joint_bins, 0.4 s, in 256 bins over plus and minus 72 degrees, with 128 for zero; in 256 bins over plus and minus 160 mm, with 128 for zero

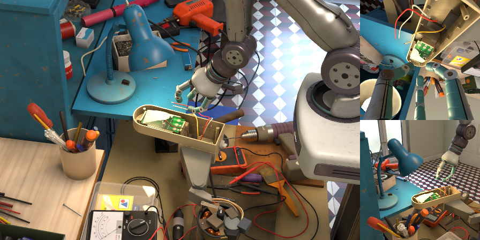R joints 17 46 141 -38 -91, 398 -101 113, 48 -15 -86, 28 96 -1, 26, tips 0 -20 123, 17 10 123, -17 10 123. Torso joints 686. Camera 310 1024 1103, 7 -73 -68, -99 -13 4

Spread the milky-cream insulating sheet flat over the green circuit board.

128 130 121 132 125 55 128 128 128 128 128 128 128 128 128 128
